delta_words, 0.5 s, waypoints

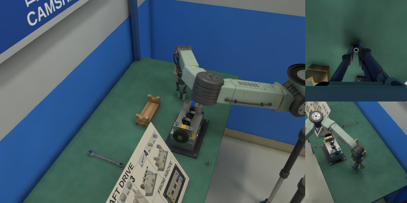R 122 924 1079, 0 100 0, 98 0 -20, 12. Base. Camera 945, -2 67 74, 100 3 0

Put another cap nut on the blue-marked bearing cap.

R right 1 up 22 near 3 ccw 9 close 12 B500500500
